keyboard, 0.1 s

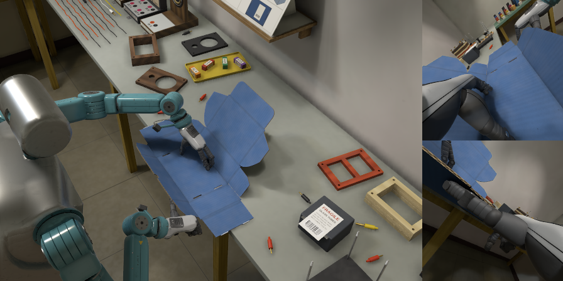R -56 1213 777, 37 92 12, 91 -38 17, 9, tips 123 17 42, 21 42 118, 5 40 64. L -64 1174 1063, 0 100 -5, -80 3 60, 96, tips 16 14 122, 21 -106 124, 4 -105 125. Base. Camera 1969, 0 71 70, 100 1 0

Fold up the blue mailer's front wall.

R> d8 r12 w2 k3 q1 l2 x9 thumb -1 1 0 L> thumb 0 -1 0
